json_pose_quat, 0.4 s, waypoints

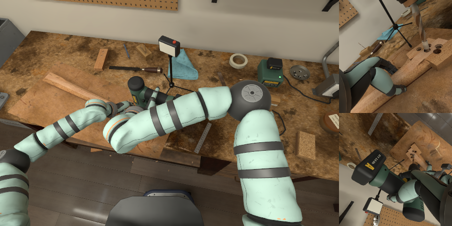R 465 -10 285, 91 -40 7, 16 21 -96, 52, tips 12 26 106, 26 73 107, 4 108 100. L 518 147 19, -8 -16 -98, -90 43 0, 38, tips 13 -14 104, 17 -65 105, 4 -65 105. Base. Camera 153 -71 750, 45 4 -89, 1 -100 -4
{"right": {"position": [0.465, -0.010, 0.285], "rotation": [0.475, -0.295, 0.616, -0.556], "gripper": 0.052, "thumb": [0.012, 0.026, 0.106], "index": [0.026, 0.073, 0.107], "middle": [0.004, 0.108, 0.100]}, "left": {"position": [0.518, 0.147, 0.019], "rotation": [0.075, 0.530, -0.844, 0.045], "gripper": 0.038, "thumb": [0.013, -0.014, 0.104], "index": [0.017, -0.065, 0.105], "middle": [0.004, -0.065, 0.105]}, "base": [0.000, 0.000, 0.000]}

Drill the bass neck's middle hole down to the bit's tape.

{"right": {"position": [0.464, -0.010, 0.282], "rotation": [0.468, -0.304, 0.609, -0.563], "gripper": 0.037, "thumb": [0.021, 0.065, 0.085], "index": [0.018, 0.038, 0.101], "middle": [-0.001, 0.110, 0.098]}, "left": {"position": [0.517, 0.146, 0.018], "rotation": [0.074, 0.530, -0.844, 0.046], "gripper": 0.023, "thumb": [0.016, -0.048, 0.092], "index": [0.016, -0.042, 0.099], "middle": [0.004, -0.050, 0.101]}}
